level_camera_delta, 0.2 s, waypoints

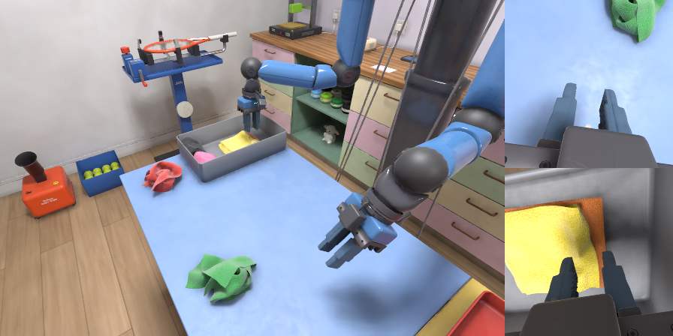R -20 534 944, -4 100 -2, 82 4 57, 29. L 139 468 321, -54 83 -11, -21 0 98, 28. Base. Camera 607, -2 62 79, 100 3 0

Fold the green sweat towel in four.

R499473499501498499500 L500500500500500500500 B500500500
